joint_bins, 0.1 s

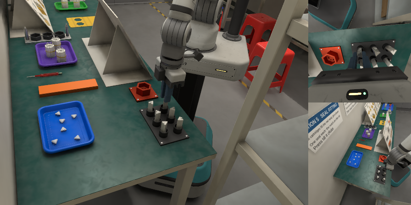R joints 11 23 132 0 25 43, 437 -71 69, 0 0 -100, 81 59 0, 15. Torso joints 488. Camera 1114 -19 579, -77 -10 -62, -20 97 10

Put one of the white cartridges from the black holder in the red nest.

128 125 128 128 131 128 25 128
